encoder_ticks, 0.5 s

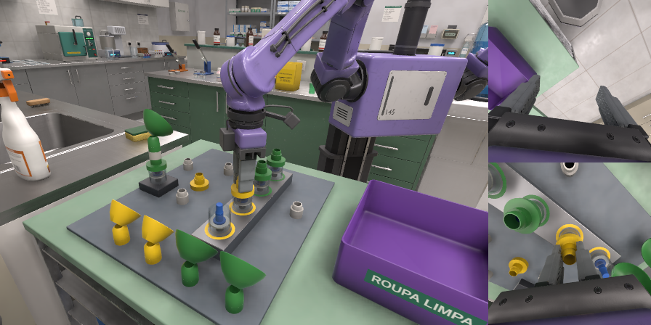R joints 148 8 -53 103 41 -62 34, 360 -567 102, 0 -1 -100, 99 12 0, 24. L joints 152 13 56 91 1 -100 86, 423 19 283, 0 0 -100, 0 100 0, 94. Torso joints 732. Base. Camera 810 -666 371, -88 19 -44, 20 98 4
3736,2144,1450,3222,2519,1344,2439,24,3776,2192,2690,3084,2056,907,3030,94,732,0,0,2048

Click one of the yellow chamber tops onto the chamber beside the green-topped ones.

3710,2177,1462,3198,2520,1356,2432,1,3768,2176,2691,3064,2062,899,3031,94,731,0,0,2048
